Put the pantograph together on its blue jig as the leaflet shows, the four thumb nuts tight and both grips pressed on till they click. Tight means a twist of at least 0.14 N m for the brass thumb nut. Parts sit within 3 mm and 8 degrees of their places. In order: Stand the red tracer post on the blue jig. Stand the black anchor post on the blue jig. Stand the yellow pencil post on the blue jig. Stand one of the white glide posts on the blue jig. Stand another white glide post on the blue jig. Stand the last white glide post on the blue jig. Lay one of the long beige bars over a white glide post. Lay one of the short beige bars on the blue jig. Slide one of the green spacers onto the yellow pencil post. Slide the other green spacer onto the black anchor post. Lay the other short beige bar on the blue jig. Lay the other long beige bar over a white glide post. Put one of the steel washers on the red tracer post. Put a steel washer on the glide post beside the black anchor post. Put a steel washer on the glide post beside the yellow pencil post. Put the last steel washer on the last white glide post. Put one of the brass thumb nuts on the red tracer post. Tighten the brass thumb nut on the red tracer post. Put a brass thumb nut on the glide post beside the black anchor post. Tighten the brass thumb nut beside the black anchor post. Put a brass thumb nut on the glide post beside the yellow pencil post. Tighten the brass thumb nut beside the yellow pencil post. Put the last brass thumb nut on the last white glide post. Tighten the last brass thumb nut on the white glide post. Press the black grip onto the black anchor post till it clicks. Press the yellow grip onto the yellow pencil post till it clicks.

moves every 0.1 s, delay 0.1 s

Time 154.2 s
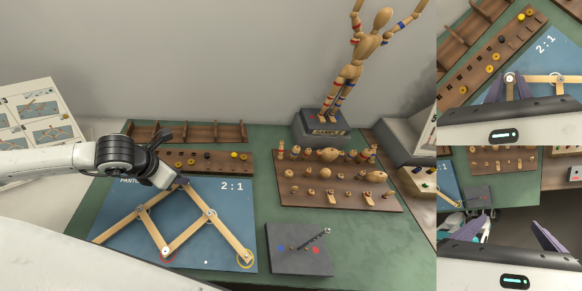C551 R598569257500600500596500473128e635531199 L472628324528590534577500436036e381562282 E516550

L500495500
L500487500500501500500
L503480501500505500500
L508479503500511500500
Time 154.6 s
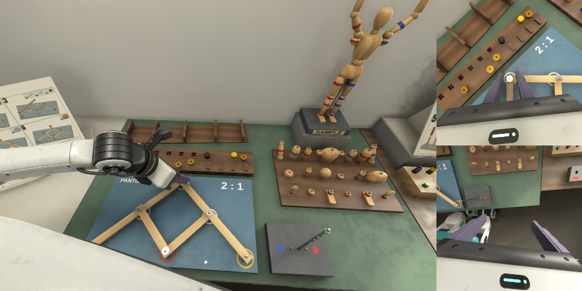C551 R598569257500600500596500473128e635531199 L472624324529590533576500435036e381560282 E516550

L515481506501515499500
L521484509501516499500
L524487511500517499500
L526490511500518499500
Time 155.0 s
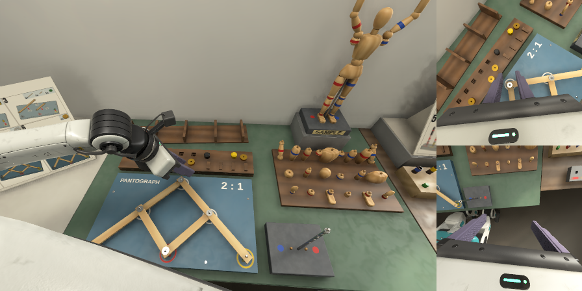C551 R598569257500600500596500473128e635531199 L478617326535589528562500422036e383560286 E516550

L526493511501518499500
L526495511501518499500
L526497511500518499500
L527498512500517499500
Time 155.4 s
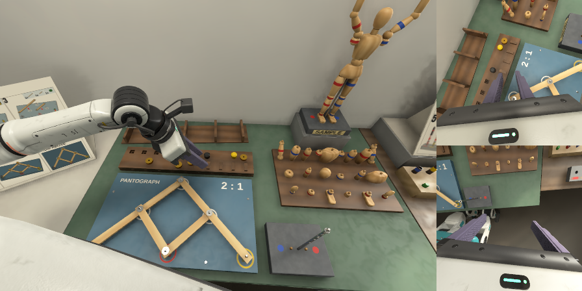C551 R598569257500600500596500473128e635531199 L490614331543589518538500408036e391563293 E516550

L527499512501517499500
L526500511501518499500
L525501511500518499500
L525503511500517499500
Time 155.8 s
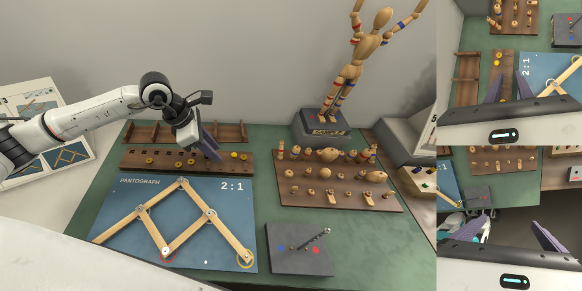C551 R598569257500600500596500473128e635531199 L502613337547588505511500401036e403565302 E516550

L525505511501517499500
L525506511501517499500
L525507511500517499500
L524509511500518499500
